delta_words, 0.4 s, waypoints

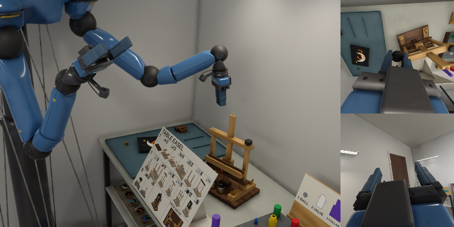R -138 212 921, 70 -59 -41, -51 0 -86, 94. L 249 582 1497, 13 99 1, 25 -2 -97, 28. Base. Camera 943, 1 40 92, 100 -3 0

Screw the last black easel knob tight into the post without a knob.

R right 0 L left 8 down 51 near 76 cw 7 tipleft 7 close 28
